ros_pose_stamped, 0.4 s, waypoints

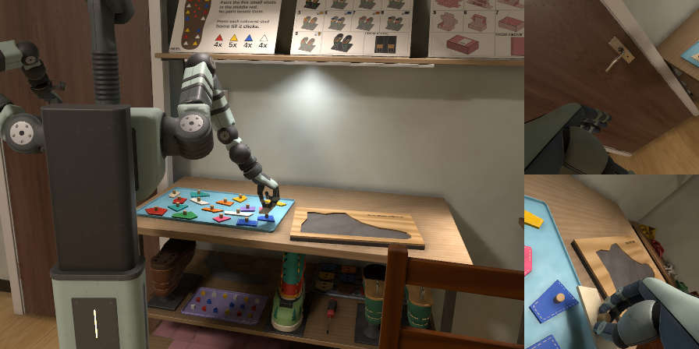R 327 -422 859, -1 2 -100, 5 -100 -2, 7, tips 13 29 105, 20 50 105, 5 48 105, -9 34 54. L 440 300 1116, 0 0 -100, -100 0 0, 81, tips 13 10 103, 18 -89 104, 3 -89 105, -11 -90 102. Base. Camera -1144 -366 1364, 96 -2 -26, -2 -100 2
right_pose: {position: {x: 0.3270, y: -0.4222, z: 0.8595}, orientation: {x: -1.000, y: -0.024, z: 0.004, w: 0.010}}
right_gripper: {position: 0.0074}
right_thumb: {thumb_x: 0.0129, thumb_y: 0.0289, thumb_z: 0.1046}
right_index: {index_x: 0.0203, index_y: 0.0495, index_z: 0.1049}
right_middle: {middle_x: 0.0052, middle_y: 0.0484, middle_z: 0.1054}
right_ring: {ring_x: -0.0086, ring_y: 0.0337, ring_z: 0.0540}
left_pose: {position: {x: 0.4404, y: 0.3002, z: 1.1162}, orientation: {x: 0.707, y: -0.707, z: -0.001, w: 0.001}}
left_gripper: {position: 0.0806}
left_thumb: {thumb_x: 0.0126, thumb_y: 0.0103, thumb_z: 0.1033}
left_index: {index_x: 0.0178, index_y: -0.0890, index_z: 0.1043}
left_middle: {middle_x: 0.0034, middle_y: -0.0895, middle_z: 0.1053}
left_ring: {ring_x: -0.0106, ring_y: -0.0901, ring_z: 0.1021}
base: {forward: 0.0000, left: 0.0000, turn_left: 0.000}

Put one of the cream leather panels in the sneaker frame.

right_pose: {position: {x: 0.2884, y: -0.4845, z: 0.8596}, orientation: {x: -0.968, y: 0.252, z: 0.008, w: 0.013}}
right_gripper: {position: 0.0047}
right_thumb: {thumb_x: 0.0128, thumb_y: 0.0310, thumb_z: 0.1044}
right_index: {index_x: 0.0198, index_y: 0.0486, index_z: 0.1052}
right_middle: {middle_x: 0.0051, middle_y: 0.0477, middle_z: 0.1053}
right_ring: {ring_x: -0.0087, ring_y: 0.0337, ring_z: 0.0539}
left_pose: {position: {x: 0.4407, y: 0.3001, z: 1.1160}, orientation: {x: 0.707, y: -0.707, z: -0.001, w: 0.000}}
base: {forward: -0.0003, left: -0.0004, turn_left: 0.000}
